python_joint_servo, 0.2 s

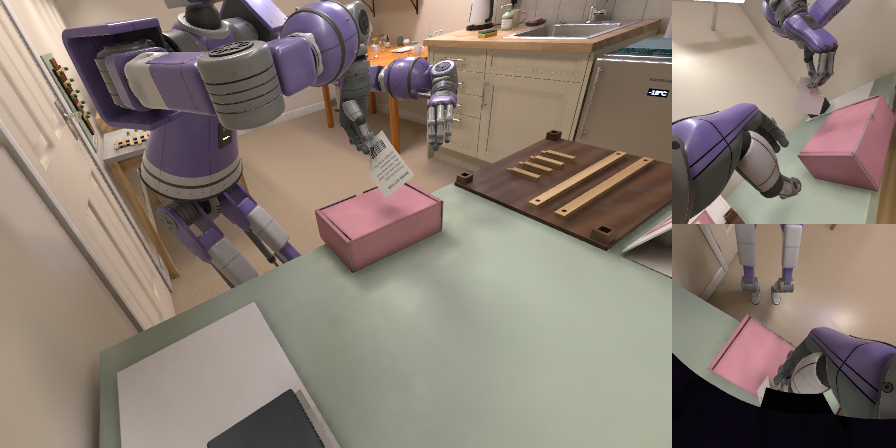R joints 114 18 -84 108 83 -101 -53, 442 -23 996, 56 -43 -71, -56 43 -71, 0, tips 13 48 122, 22 51 124, 4 54 125, -13 49 122. L joints 69 48 -42 76 129 -68 -81, 539 165 933, 10 -57 -82, -13 81 -58, 47, tips 15 -16 124, 21 -77 125, 4 -77 125, -12 -78 121. Torso joints 426. Base. Camera 696 -632 1261, -42 71 -56, 90 42 -14
right.servo_j([1.987, 0.309, -1.461, 1.884, 1.448, -1.756, -0.933])
right.gripper.move(0.000)
right.move_thumb(0.013, 0.048, 0.122)
right.move_index(0.022, 0.051, 0.124)
right.move_middle(0.004, 0.054, 0.125)
right.move_ring(-0.013, 0.049, 0.122)
left.servo_j([1.212, 0.831, -0.726, 1.321, 2.250, -1.179, -1.411])
left.gripper.move(0.047)
left.move_thumb(0.015, -0.016, 0.124)
left.move_index(0.021, -0.077, 0.125)
left.move_middle(0.004, -0.077, 0.125)
left.move_ring(-0.012, -0.078, 0.121)
torso.move(0.426)
base.move(0.000, 0.000, 0.000)

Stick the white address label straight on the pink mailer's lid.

right.gripper.move(0.001)
right.move_thumb(0.018, 0.049, 0.122)
right.move_index(0.021, 0.050, 0.124)
right.move_middle(0.005, 0.052, 0.123)
left.gripper.move(0.046)
left.move_index(0.021, -0.078, 0.125)
left.move_middle(0.004, -0.078, 0.125)
